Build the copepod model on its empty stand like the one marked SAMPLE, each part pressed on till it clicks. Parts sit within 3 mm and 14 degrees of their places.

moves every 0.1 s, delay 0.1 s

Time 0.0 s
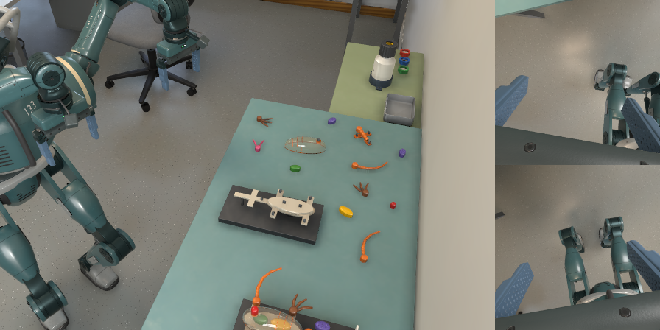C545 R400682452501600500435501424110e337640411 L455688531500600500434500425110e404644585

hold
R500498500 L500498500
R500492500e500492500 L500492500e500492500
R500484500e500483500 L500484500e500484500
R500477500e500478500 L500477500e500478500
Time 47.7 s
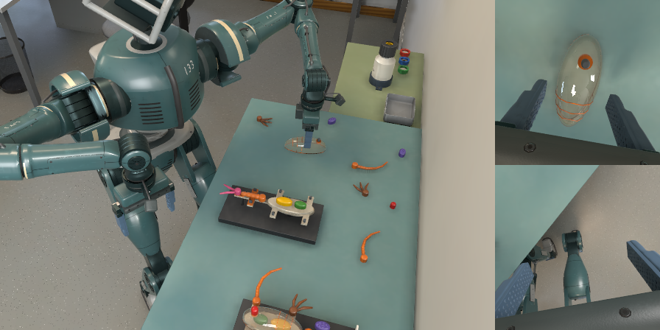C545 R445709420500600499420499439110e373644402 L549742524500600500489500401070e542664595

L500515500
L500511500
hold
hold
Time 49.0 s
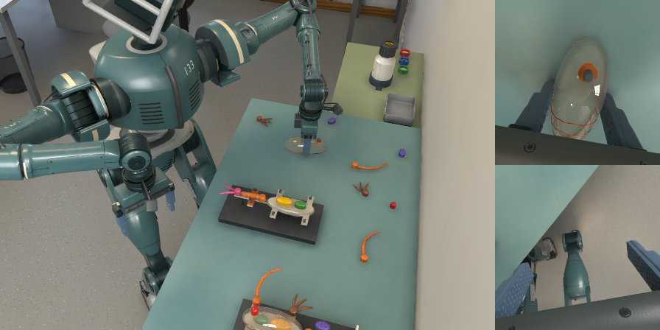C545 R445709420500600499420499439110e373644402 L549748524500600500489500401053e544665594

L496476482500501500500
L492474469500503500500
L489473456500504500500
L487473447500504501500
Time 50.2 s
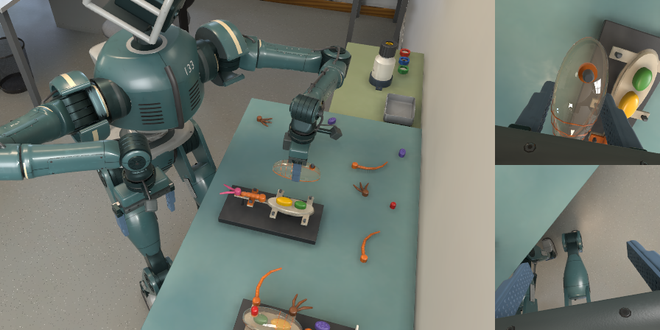C545 R445709420500600499420499439110e373644402 L534721465500600501474501403053e564680529

L492512464
L495514478499502500500
L498510490
hold
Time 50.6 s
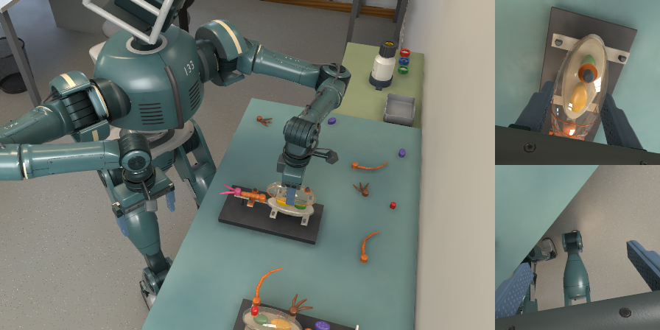C545 R445709420500600499420499439110e373644402 L531726451500600501470500404053e561682519

hold
hold
L500504500
L500508500499500499500
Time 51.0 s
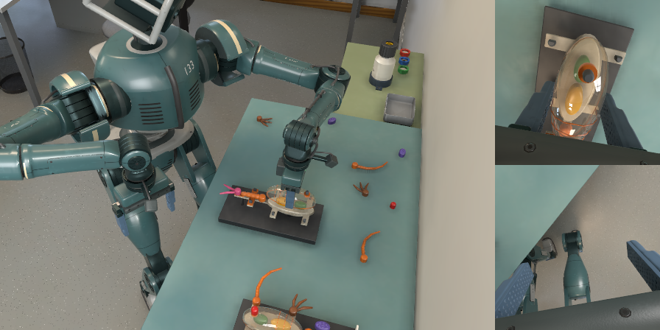C545 R445709420500600499420499439110e373644402 L531726451500600500470500404053e561682519

L500510500
L500509500
L501507500
L502505500
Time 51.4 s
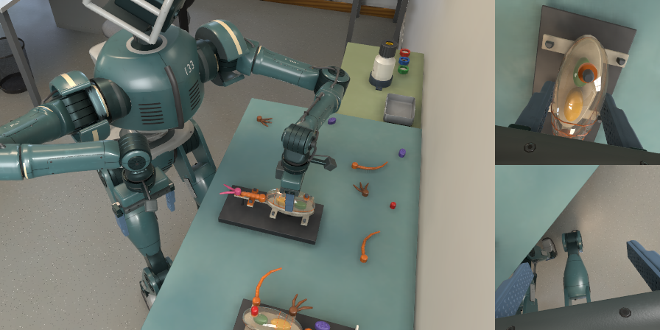C545 R445709420500600500420499439110e373644402 L531730451501600499470500405053e561684520

L501505500
L500505500
L499508501
L499511501
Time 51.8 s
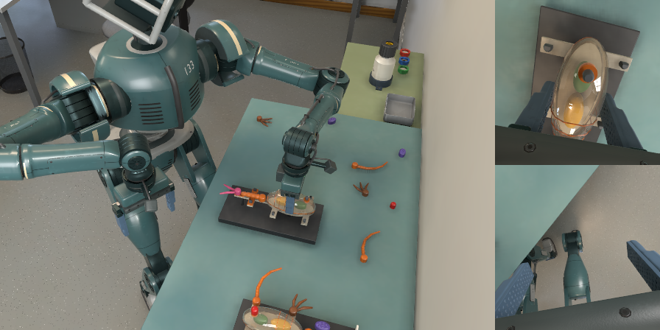C545 R445709420500600500420499439110e373644402 L531732451501600499470499404053e561685520

L499513502
L499518503
L499519503
hold
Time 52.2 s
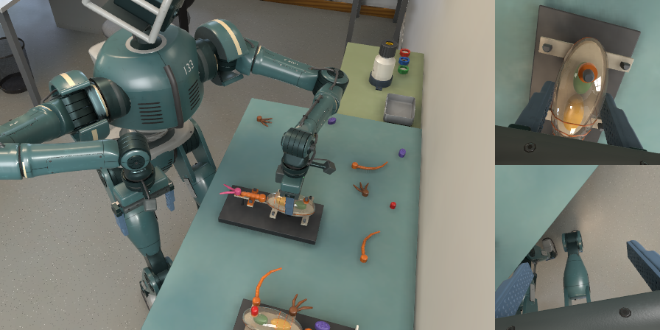C545 R445709420500600499420500439110e373644402 L531733451501600498471498404053e561685521

hold
L499511502502500502500e500501500
L499506502503500503500
L499502502
L499499501
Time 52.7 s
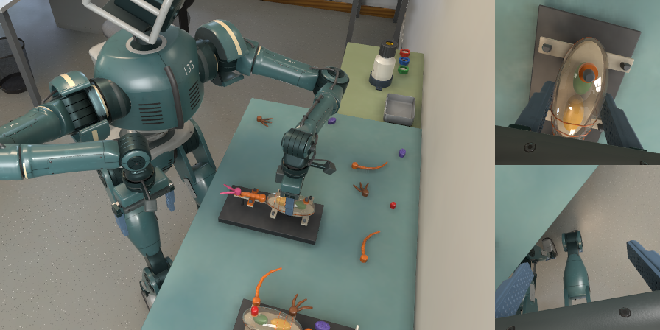C545 R445709420500600499420499439110e373644402 L531733451500600499470499404053e561685521

L499498501
hold
hold
L500500500500500500500
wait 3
